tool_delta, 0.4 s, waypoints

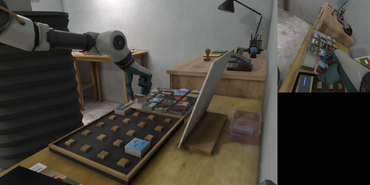R -14 221 690, -1 100 1, 76 0 65, 40, tips 15 20 124, 24 75 125, 6 74 125, -10 42 56, -22 41 51. Base. Camera 292, -2 29 96, 100 5 0

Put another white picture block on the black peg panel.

R452465499499499574485t503532490i499483496m500484495r500500500l500500500 B500500500
